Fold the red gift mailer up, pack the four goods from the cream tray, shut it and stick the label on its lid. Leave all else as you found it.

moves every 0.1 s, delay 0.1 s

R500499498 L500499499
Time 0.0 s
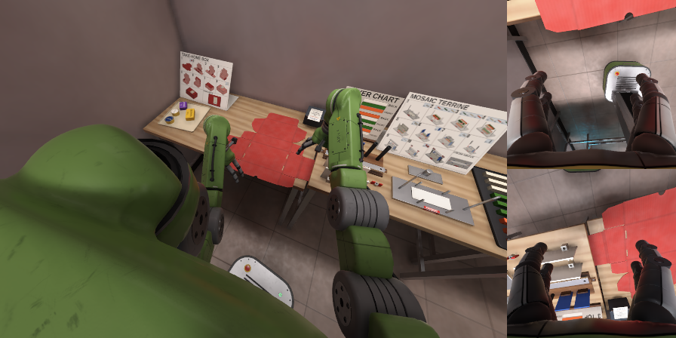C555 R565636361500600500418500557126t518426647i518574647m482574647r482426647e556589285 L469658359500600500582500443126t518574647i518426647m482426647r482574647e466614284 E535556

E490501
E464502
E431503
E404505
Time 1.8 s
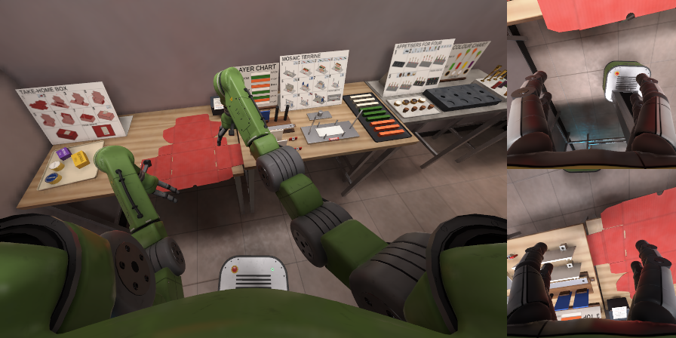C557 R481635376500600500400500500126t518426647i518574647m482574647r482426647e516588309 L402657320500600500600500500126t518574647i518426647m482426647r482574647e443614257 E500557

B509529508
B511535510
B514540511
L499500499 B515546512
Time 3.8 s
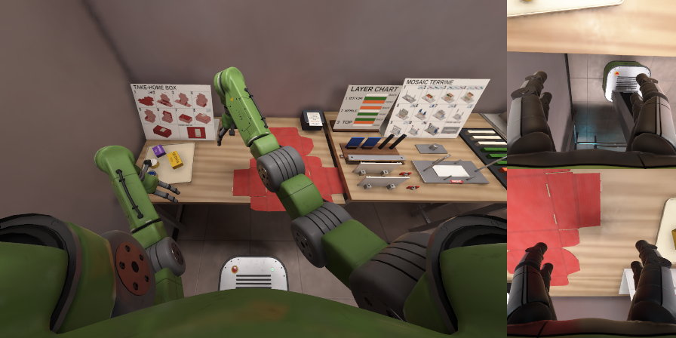C557 R482635376501600500400501500126t518426647i518574647m482574647r482426647e520588308 L404657320500600500600500500126t518574647i518426647m482426647r482574647e446614256 E500557

B503510503
hold
hold
R528508512507494493500t500501500i500499500m500499500r500501500 Lt500499500i500501500m500501500r500499500
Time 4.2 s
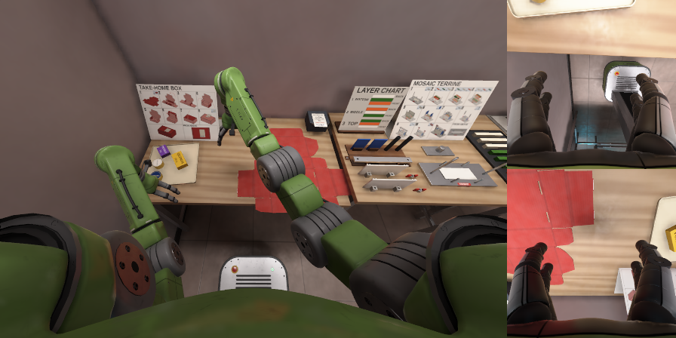C557 R482635376500600500400500500126t518426647i518574647m482574647r482426647e517588308 L404657320500600500600500500126t518574647i518426647m482426647r482574647e444614257 E500557

R554517528514487485500t500507500i500494500m500494500r500506500 Lt500493500i500507500m500507500r500493500
R563518533516484481500t500512500i500488500m500488500r500512500 Lt500488500i500512500m500512500r500488500
R565513533515483479500t500511500i500489500m500489500r500511500 Lt500489500i500512500m500512500r500488500
R567508531514482475500t500509499i500489499m500489499r500511499 Lt500491500i500511500m500511500r500489500
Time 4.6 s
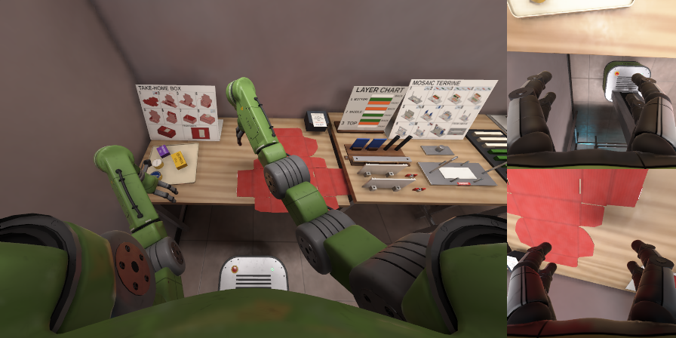C557 R503642388520596520404523484114t518435647i518565647m482565647r482435647e521595307 L403657320500600500600500500114t518565647i518435647m482435647r482565647e443614257 E500557

R570503528513481473500t500506500i500489500m500489500r500511500 Lt500494500i500511500m500511500r500489500
R571496523511481470500t500505500i500489500m500489500r500511500 Lt500495500i500511500m500511500r500489500
R572490520510480466500t500505500i500488500m500488500r500512500 Lt500495500i500511500m500511500r500489500
R571484516508479462500t500506500i500489500m500489500r500511500 Lt500493500i500511500m500511500r500489500
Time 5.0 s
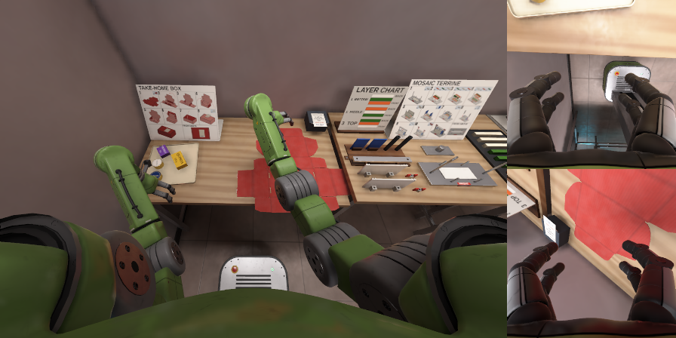C557 R534641401547577544429562466093t518443647i518552647m482552647r482448647e529605302 L403657320500600500600500500092t518557647i518448647m482448647r482552647e443614257 E500557

R567479511505480458500t500508500i500489500m500489500r500511500 Lt500492500i500511500m500511500r500489500
R559474506502481456500t500509500i500488500m500488500r500512500e518521476 Lt500492500i500512500m500512500r500488500
R551472501499481455500t500509500i500488500m500488500r500512500e518518473 Lt500491500i500512500m500512500r500488500e500500501
R541471495497483454500t500509500i500488500m500488500r500512500 Lt500491500i500512500m500512500r500488500
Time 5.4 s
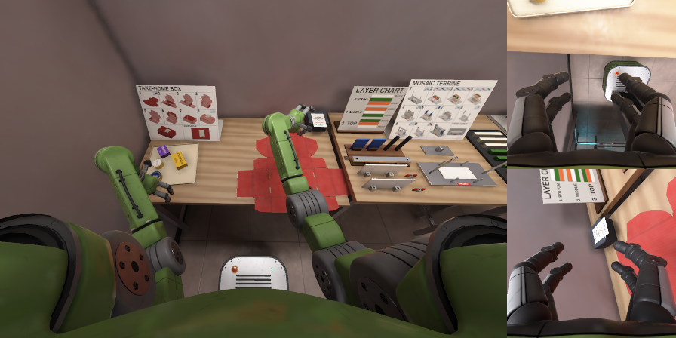C557 R562632406566539564490589456070t518453647i518539647m482539647r482461647e537616292 L403658320500600500600500500070t518547647i518461647m482461647r482539647e443614257 E500557

R532472491495485454500t500509500i500488500m500488500r500512500 Lt500491500i500505500m500505500r500495500
R523473488493486454500t500511500i500489500m500489500r500511500 Lt500490500i500505500m500505500r500495500
R515476486491488454500t500512500i500494500m500494500r500506500 Lt500488500i500503500m500503500r500497500
R507479484490489454500t500512500i500496500m500496500r500504500 Lt500497499i500508498m500508498r500492498
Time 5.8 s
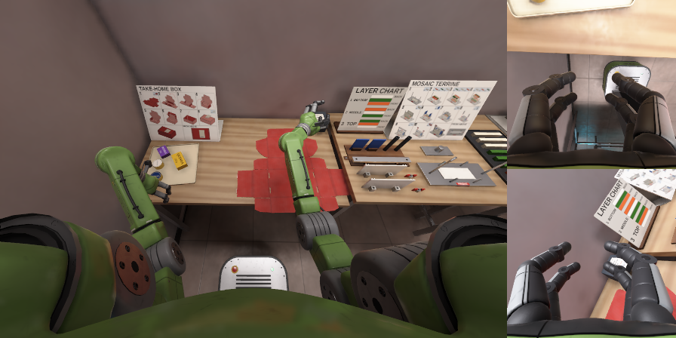C557 R575619403563502578557567453044t518465647i518525647m482525647r482475647e544624279 L403658320500600500600500500050t518536647i518469647m482469647r482531647e443615258 E500557

R501484483489490454500t500503500i500495499m500495499r500505499 Lt500487497i500522494m500522494r500478494
R496490481488491454500t500511497i500481494m500481494r500519494 Lt500498500i500502500m500502500r500498500
R492495482488492458500t500504500i500500499m500500499r500500499 Lt500489498i500509498m500509498r500491498
R494498488493495474500t500508498i500493498m500493498r500507498 Lt500502501i500489503m500489503r500511503
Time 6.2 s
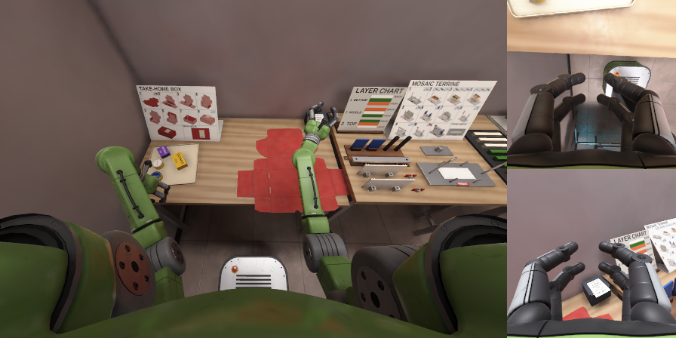C557 R574613396544481588590507457023t518476646i518515644m482515644r482485644e548628266 L403658320500600500600500500029t518526646i518481645m482481645r482519645e443615258 E500557

R498499495498498490500t500499501i500510503m500510503r500490503
hold
hold
hold
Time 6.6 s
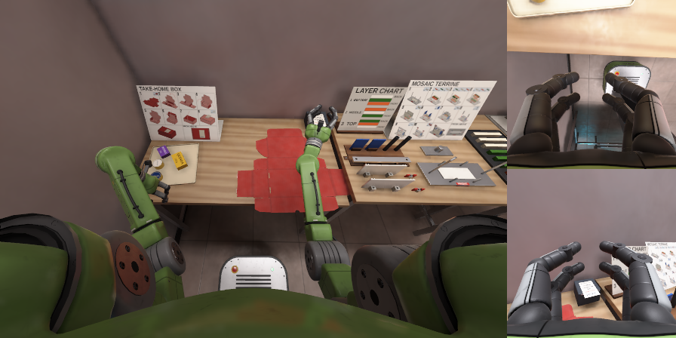C557 R572613395538478590591491459029t518477646i518522646m482522646r482478647e549629261 L403658321500600500600500500038t518527646i518473647m482473647r482527647e443615258 E500557

hold
R500498497 L500498498
R500498497 L500498497
hold
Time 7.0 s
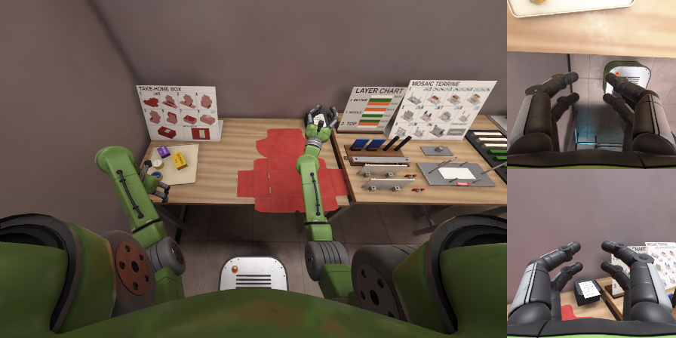C557 R572612394538478590591491459030t518477646i518523647m482523647r482477647e549629261 L403658320500600500600500500039t518527646i518473647m482473647r482527647e443615258 E500557

hold
hold
R485502505494489488500 L515497517504519498500
R470506509489478476500 L530495534509539497500
R465516507486474472500 L536495540511546497500
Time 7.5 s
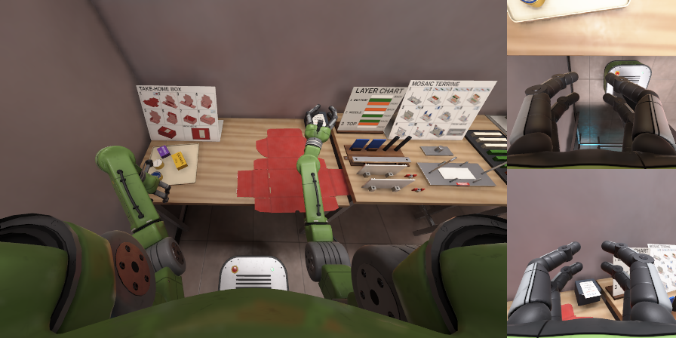C557 R570613395531479593592483466030t518477646i518523647m482523647r482477647e549629260 L405657323501600502599499488039t518528646i518473647m482473647r482527647e443615258 E500557

R464526503485473472500 L537496541511546497500e498510518
R466535496484472473500e502501500 L539495541512546498500e498511520
R470540489484473472500 L541494539513547498500
R479534489486474468500 L544491536513546499500
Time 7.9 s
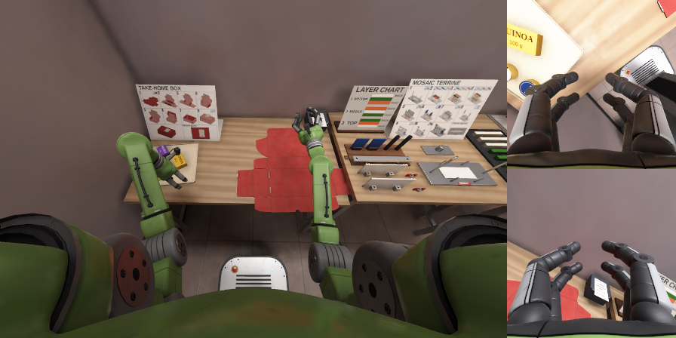C557 R553622397487497599582443509030t518477646i518523647m482523647r482477647e551627259 L421654342511598514569503428039t518528646i518473647m482473647r482527647e442617265 E500557

R490527492490475464500 L547490534514545499500
R503518497495475460500 L549489532516546499500
R513510502498474457500 L551488531517545499500
R524505501499473455500 L554486528518544500500
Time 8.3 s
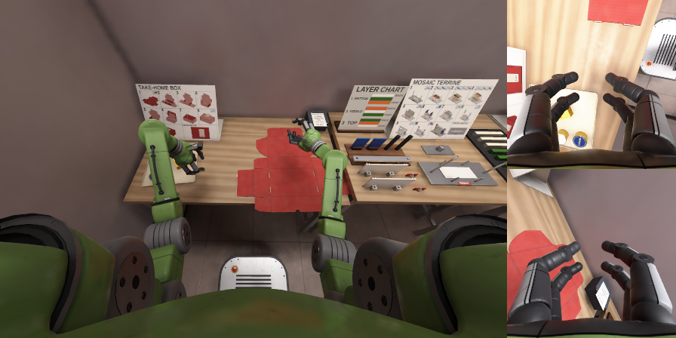C557 R547635394459526587533415541030t518477646i518523647m482523647r482477647e554626265 L442650357524595521507520402039t518528646i518473647m482473647r482527647e443619274 E500557

R532504497499473455500 L555485525519544500500
R541503491498472456500 L557483521520544500500
R548501487497471457500 L558481518521544500500
R557496482495470458500 L560480515522543500500
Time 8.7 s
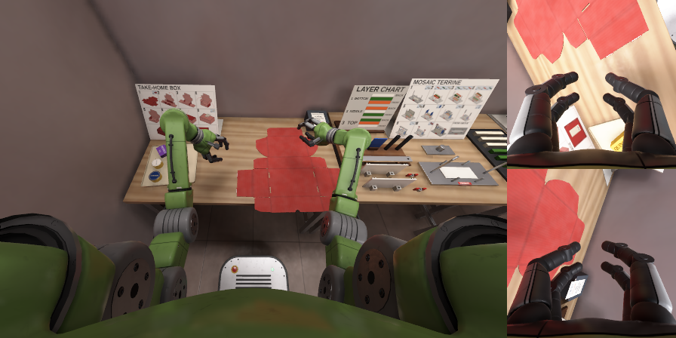C557 R560639392454557568457419539030t518477646i518523647m482523647r482477647e561619279 L466644368540588525447544427039t518528646i518473647m482473647r482527647e447619282 E500557

R564493477493470460500 L561479512523542499500
R569487472490469462500 L563478509525541498500
R566487472489472466500 L559481506524538498500
R541506484492483479500 L535503505515524499500
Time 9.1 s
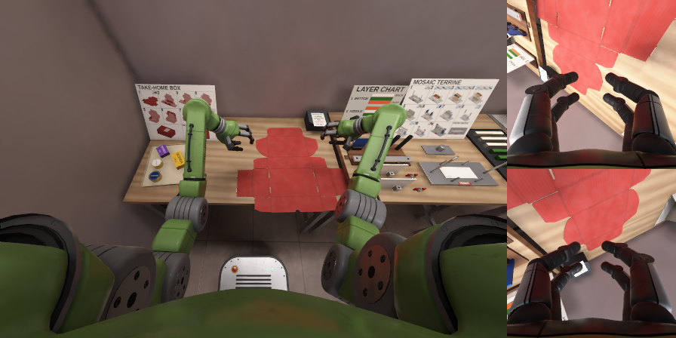C557 R588637382472585544408464511030t518477646i518523647m482523647r482477647e571608289 L493635374556580523420559490039t518528646i518473647m482473647r482528647e453618290 E500557

R512530499496494492500 L510529506506508499500
R497541507 L498542508
R495542508 L495544508
R496542508 L496544507
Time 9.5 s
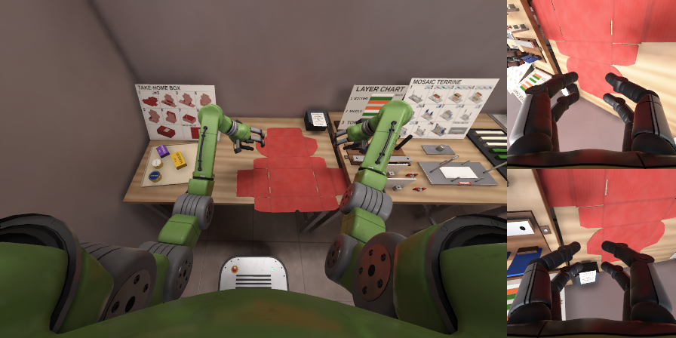C557 R598647380482593533402482498030t518477646i518523647m482523647r482477647e574608293 L502644378561576521421559515039t518528646i518472647m482472647r482528647e455621292 E500557

R497540507 L497541507
R498525504501501499500 L497525504
L498508500
hold
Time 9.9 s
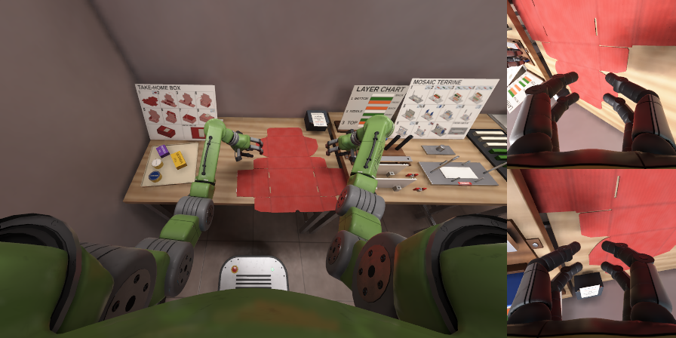C557 R598663382483593533402482498030t518477646i518523647m482523647r482477647e573613293 L502660381561576521421559515039t518528646i518472647m482472647r482528647e455624291 E500557

L498499498
R498499499
hold
R498500500 L499500500
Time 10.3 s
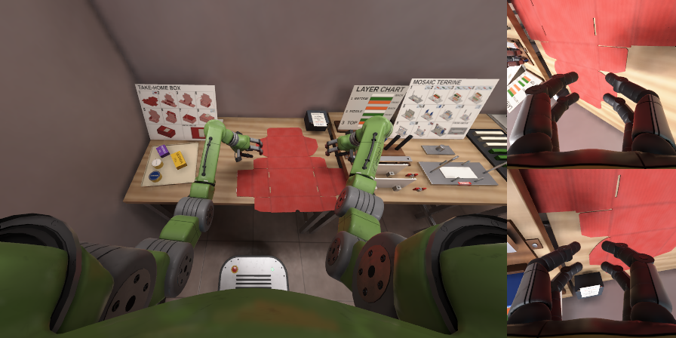C557 R598663383483593534402483498030t518477646i518523647m482523647r482477647e573614293 L502660381561576521421559515039t518528646i518472647m482472647r482528647e455625291 E500557

R498500501 L498500500
R498499500 L498499500
hold
hold
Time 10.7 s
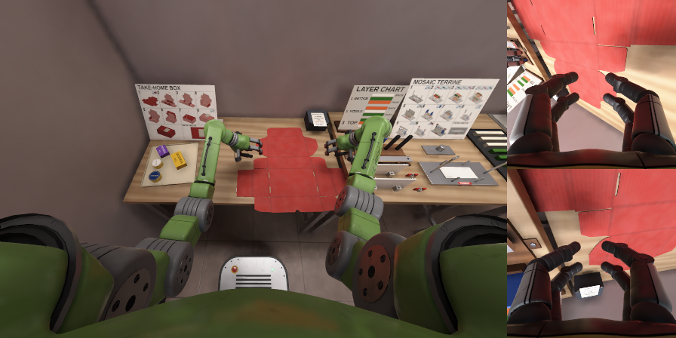C557 R597663383483593534402483498030t518477646i518523647m482523647r482477647e573614293 L501661381561576521421559515039t518528646i518472647m482472647r482528647e455625291 E500557

hold
R499500499 L499500499
R499506499 L499506499
R499514499e500511501 L499514499e500515502
R499521499e500520501 L499521499e500524502
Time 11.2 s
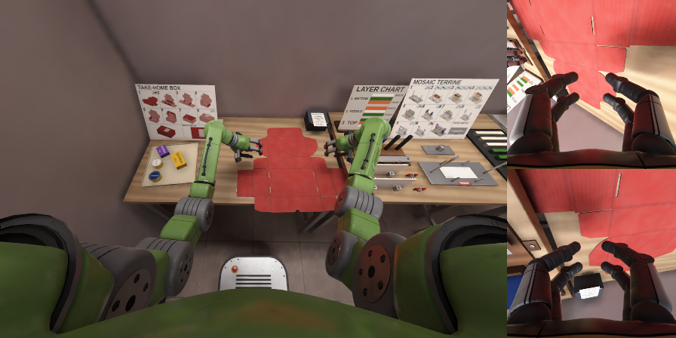C557 R597665383483593534402483498030t518477646i518523647m482523647r482477647e573614293 L501662381561576521421559515039t518528646i518472647m482472647r482527647e455625291 E500557

R499523499e500523501 L499524499e500525502
R499520499e501522501 L500520499e500522502
R499514499e501519502 L500514499e500519503
hold
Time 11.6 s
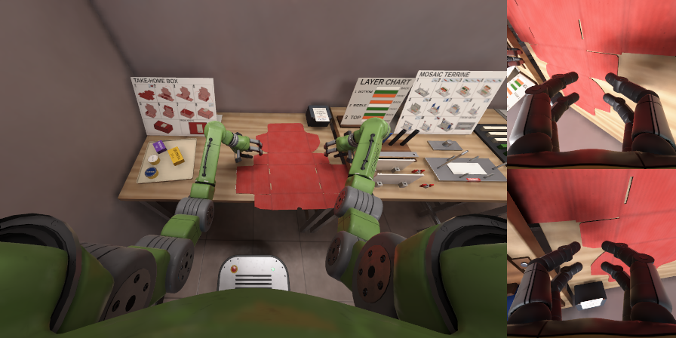C557 R597665383483593534402483498030t518477646i518523647m482523647r482477647e573613293 L501662381561576521421559515039t518528646i518472647m482472647r482528647e455625291 E500557

hold
hold
L498501498
hold
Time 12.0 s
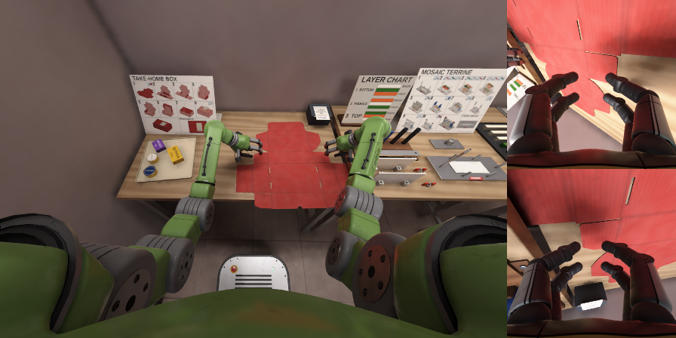C557 R597664383483593534402483498030t518477646i518523647m482523647r482477647e573614293 L501661381561576521421559515039t518528646i518472647m482472647r482528647e455626292 E500557

R499501499 L499502499
R499510498 L500510498
R498519497 L500518497
R497522497 L500522496
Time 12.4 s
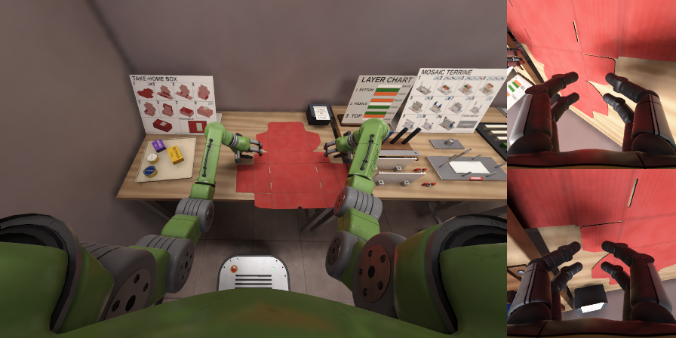C557 R597667383483593534402482498030t518477646i518523647m482523647r482477647e573615293 L501664381561576521421559515039t518528646i518472647m482472647r482528647e455627291 E500557

R496520497 L500522496
R492512493 L497513493
R487504488 L493503489
R479503486 L485501487
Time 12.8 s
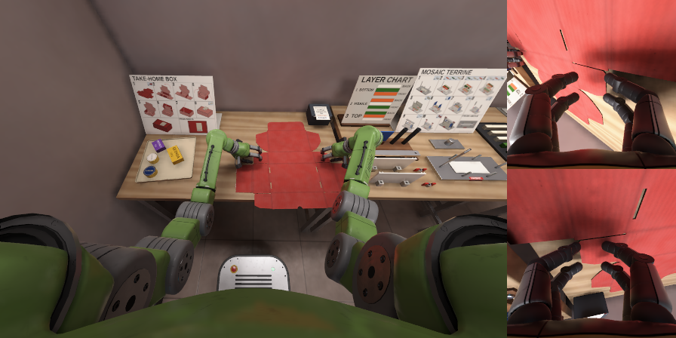C557 R595674381483592534401483498030t518477646i518523647m482523647r482477647e571618291 L501671379561576521421559515037t518526646i518472647m482472647r482527647e454629289 E500557

R474503486 L477501489t500503501
R472503487499501501500t501500501 L473501490499501499500t500504501
R472503488 L473501491
R472503488t501501501 L473501490500501500500t500505502
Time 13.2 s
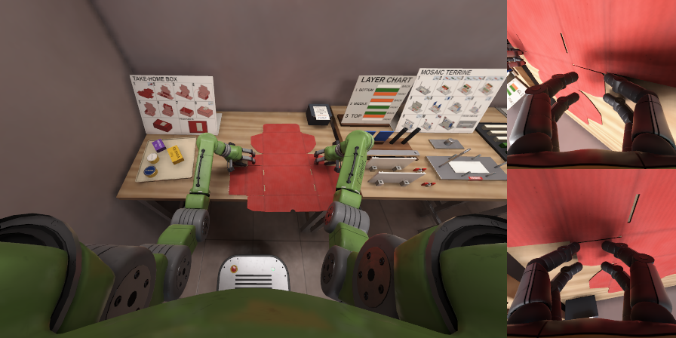C557 R585673377484593534401483499031t518476646i518523647m482523647r482477647e565622285 L492672375562576521421560515037t518525646i518472647m482472647r482528647e451631285 E500557

R472504487500501501500 L473501490t500506502
R472504486 L473501489
R472504486t501502500 L473501489t501507502
R472504487 L473501490499501500500t501508501
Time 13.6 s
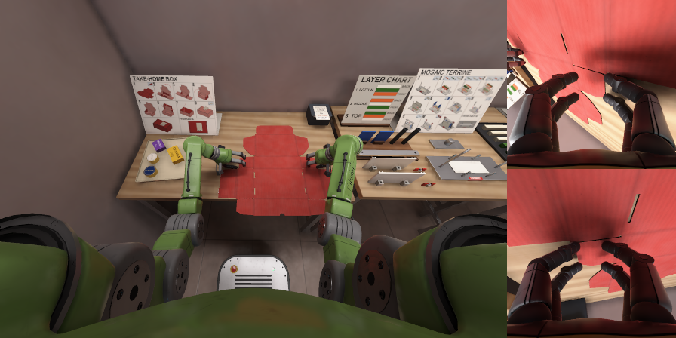C557 R574673372485593535401484500031t518476647i518523647m482523647r482477647e559625278 L480671371562576521422560516037t518525646i518472647m482472647r482528647e448632282 E500557

R471504487 L473501491
R472504488 L473502490500501501500t500508501
R473504487499501502500 L473502489500501501500
R472504487 L474502489
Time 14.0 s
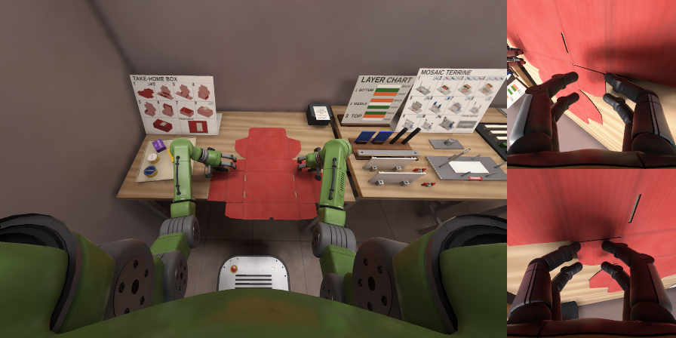C557 R562673367485593535401484500030t519477647i518523647m482523647r482477647e555627272 L469671367562576520421560517038t519526646i518472647m482472647r482527647e444633279 E500557

R473504487500501501500 L475502490499501500500t500509502
R478504489 L479502492
R483504492 L484502494
R490503495 L491502496
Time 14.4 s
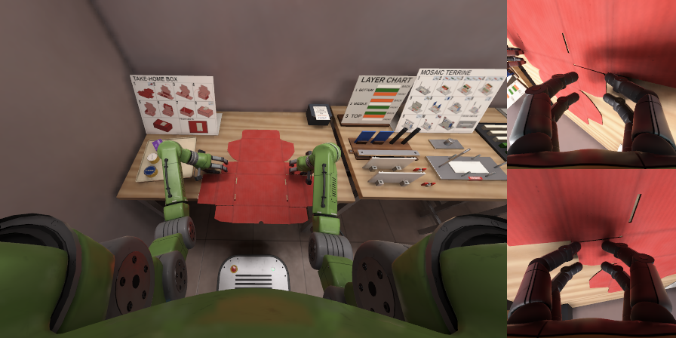C557 R553673363486593535401484502030t519477647i518523647m482523647r482477647e552628266 L460671364562576519422560517038t518527646i518472647m482472647r482528647e441633278 E500557

R495501497 L496500498t501509501
R494488496502500501500 L498489502t501510501
R489475493505501499500 L496478508500501499500
R477478482510501496500t499500500 L493479521500501495500t500501500
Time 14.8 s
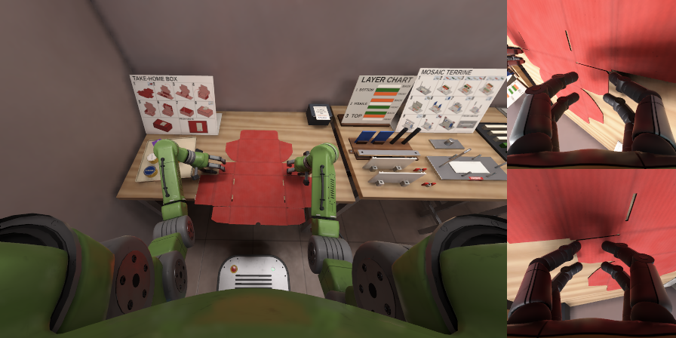C557 R550670361485592537401484501029t519478647i518523647m482523647r482477647e551628263 L458668364562576519422560517046t519534647i518472647m482472647r482527647e440632278 E500557

R465491470514501495500t499499500 L491488532500500490500t499494500
R460498465516501494500 L490495538499500488500t499493499
R461500465516501494500 L490498540499501488500t500494499
R463500466514501495500 L491499539500500489500
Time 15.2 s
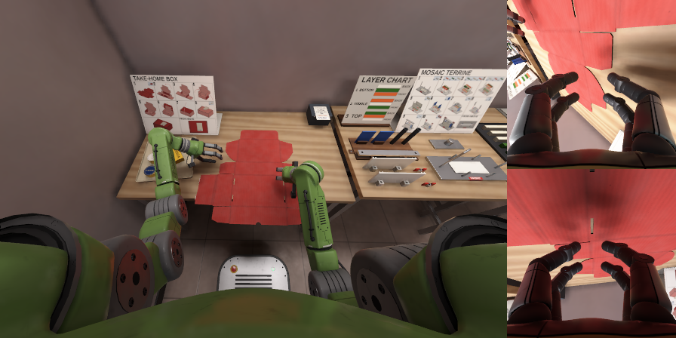C557 R536666350494583555400492501030t518477647i518523647m482523647r482477647e549630244 L455664378573566517432571517041t518530647i518472647m482472647r482528647e435624292 E500557

R464501467513501495500 L492499536500499490500
R463503466509501496500 L494499524500499494500
R461505462504500498500 L497498510
R461507460499500499500
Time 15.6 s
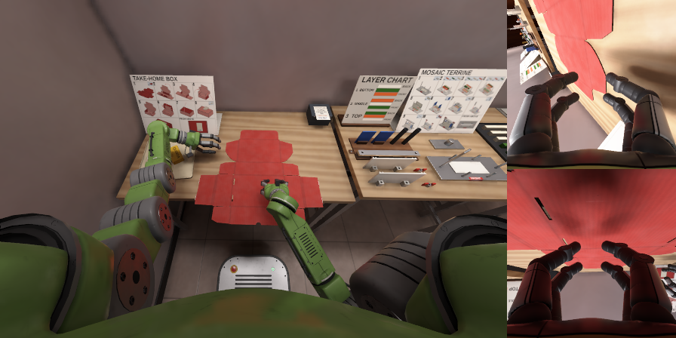C557 R519666335501574567400499502030t518477647i518523647m482523647r482477647e559630228 L452663391581556515442580516039t519528646i518472647m482472647r482528647e427608310 E500557

R462509461494500500500
R473508471494499500500
R488504487
R497501497498500501500 L501500499500500499500
